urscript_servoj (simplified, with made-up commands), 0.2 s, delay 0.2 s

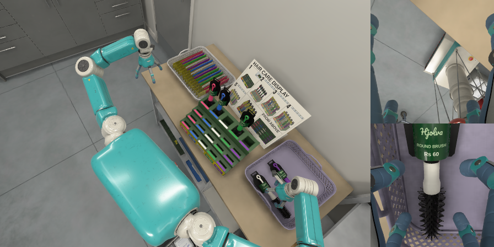R joints 93 93 -89 105 105 -82 87, 431 -443 71, -1 0 -100, 53 -85 0, 76, tips 0 -45 123, 45 0 123, 0 45 123, -45 0 123. L joints 78 96 -48 101 -71 108 12, 401 457 202, 0 -1 -100, 96 -30 1, 126, tips 0 73 123, 73 0 123, 0 -73 123, -73 0 123. Torso joints 323. Base. Camera 23 -188 981, 34 31 -89, 72 -69 4
right: servoj([1.6188, 1.6303, -1.5454, 1.8365, 1.8248, -1.4233, 1.5165])
right: rq_move(101)
right: set_thumb([0.000, -0.045, 0.123])
right: set_index([0.045, 0.000, 0.123])
right: set_middle([0.000, 0.045, 0.123])
right: set_ring([-0.045, 0.000, 0.123])
left: servoj([1.3643, 1.6775, -0.8453, 1.7602, -1.2429, 1.8792, 0.2050])
left: rq_move(0)
left: set_thumb([0.000, 0.073, 0.123])
left: set_index([0.073, 0.000, 0.123])
left: set_middle([0.000, -0.073, 0.123])
left: set_ring([-0.073, 0.000, 0.123])
set_torso([0.323])
set_base([0.000, 0.000, 0.0000])

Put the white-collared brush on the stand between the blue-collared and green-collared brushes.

right: servoj([1.5779, 1.6162, -1.6080, 1.8490, 1.7877, -1.3162, 1.5127])
right: rq_move(121)
right: set_thumb([0.000, -0.040, 0.123])
right: set_index([0.040, 0.000, 0.123])
right: set_middle([0.000, 0.041, 0.123])
right: set_ring([-0.040, 0.000, 0.123])
left: servoj([1.3608, 1.6780, -0.8467, 1.7621, -1.2437, 1.8753, 0.2045])
set_torso([0.324])
set_base([0.000, 0.000, -0.0001])
